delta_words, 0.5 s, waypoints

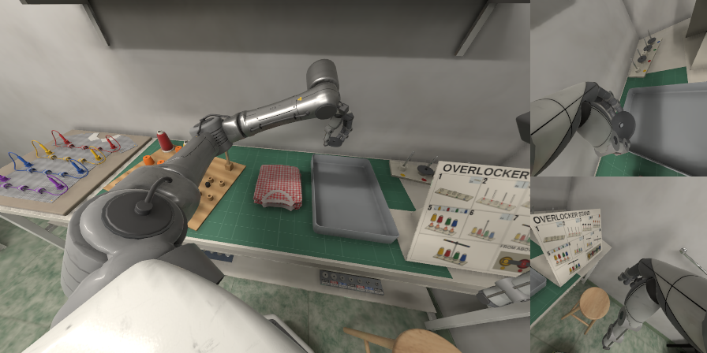R 310 229 46, 0 100 0, 99 0 -10, 104, tips 9 -10 133, 25 112 135, 7 113 135, -11 113 131. L 245 347 538, 0 100 0, -86 0 -52, 50, tips 13 -17 134, 26 -84 135, 7 -82 135, -11 -47 60. Base. Camera 551, 0 70 71, 100 0 0

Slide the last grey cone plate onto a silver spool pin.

R right 1 near 1 tipaway 0t500500500i500500500m500500500r500500500 L up 1 near 1 tipaway 0 close 14t501486498i499507499m500508498r500501500 B559482358
